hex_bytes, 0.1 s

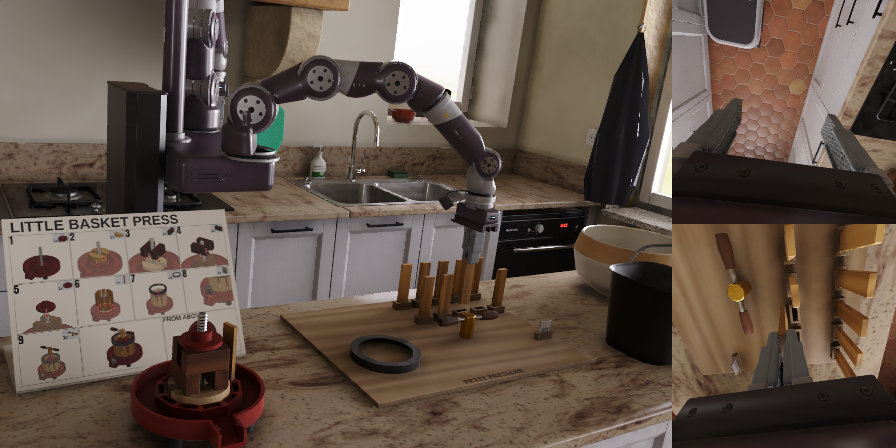R 359 452 1519, 0 100 -1, -53 1 85, 8. L -355 271 2093, 0 100 0, -50 0 87, 94. Base. Camera 623, 2 26 97, 100 -10 0

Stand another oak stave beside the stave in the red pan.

9107817B180D80D7ECFFF8017FC7FE800800800000800800800
